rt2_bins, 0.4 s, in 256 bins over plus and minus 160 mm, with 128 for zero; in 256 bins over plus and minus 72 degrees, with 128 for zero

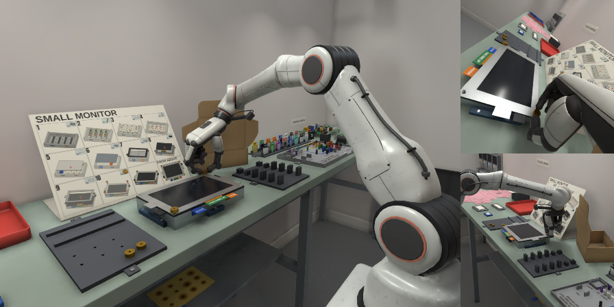R 685 -50 42, 2 5 -100, 27 96 5, 7, tips 25 45 155, 25 85 157, 9 61 105, -14 57 94, -30 56 84. Base. Camera 11 531 339, 66 -71 -25, -73 -68 -2

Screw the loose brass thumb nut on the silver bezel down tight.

0 128 128 128 128 128 101 255 128 133 126 129 125 126 128 128 122 128 128 123 129 129 123 128 128 128
